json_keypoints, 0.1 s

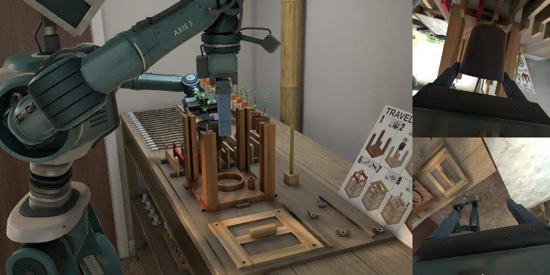R 423 -299 396, 0 -1 -100, 0 -100 1, 110. L 388 333 182, 30 -83 -46, 94 34 0, 92. Base. Camera 408 -1089 638, -2 94 -33, 100 1 -4
{"right": {"points": [423.5, -298.3, 515.5, 422.8, -234.0, 395.2, 423.0, -364.0, 395.9]}, "left": {"points": [351.8, 432.7, 237.4, 440.7, 351.9, 181.9, 335.8, 313.9, 181.4]}, "base": [0.0, 0.0, 0.000]}

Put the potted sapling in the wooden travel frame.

{"right": {"points": [423.2, -298.6, 515.3, 422.5, -234.3, 395.0, 422.7, -364.3, 395.6]}, "left": {"points": [359.3, 408.9, 233.9, 446.9, 327.3, 178.9, 344.4, 290.4, 178.3]}, "base": [-0.1, -0.1, 0.000]}
